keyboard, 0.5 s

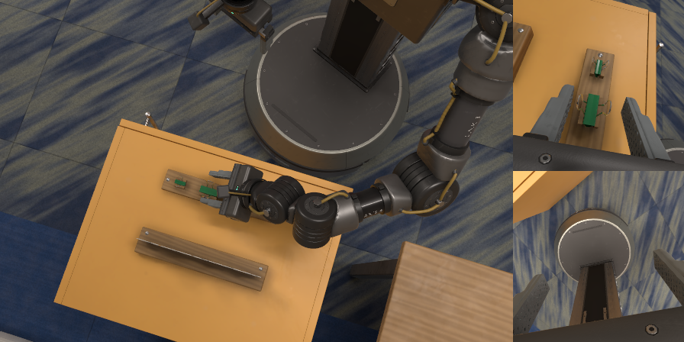R -26 1013 466, 0 100 0, -76 0 65, 110. L -95 1232 193, -70 68 22, 29 0 96, 51. Camera 1321, 0 98 18, 100 0 0

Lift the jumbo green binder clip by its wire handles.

L> a7 f27 w1
